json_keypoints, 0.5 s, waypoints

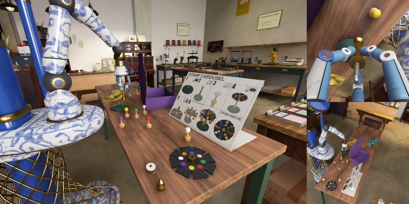R 346 213 987, 0 0 -100, -97 -26 0, 10, tips 0 -14 145, 11 7 145, -11 6 145. Base. Camera 350 -720 1191, 20 93 -32, 98 -22 -4
{"arm": {"points": [346.0, 213.2, 1107.1, 360.8, 216.8, 987.1, 331.8, 209.0, 987.0], "thumb": [0.0, -13.6, 145.4], "index": [11.0, 6.7, 145.0], "middle": [-10.8, 6.4, 145.0]}, "base": [0.0, 0.0, 0.000]}

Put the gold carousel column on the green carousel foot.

{"arm": {"points": [303.8, 305.1, 1080.3, 311.9, 311.3, 960.3, 295.0, 300.7, 960.3], "thumb": [0.0, 1.6, 137.1], "index": [-6.7, -3.7, 132.8], "middle": [7.3, -4.4, 132.8]}, "base": [-0.1, 0.0, 0.000]}
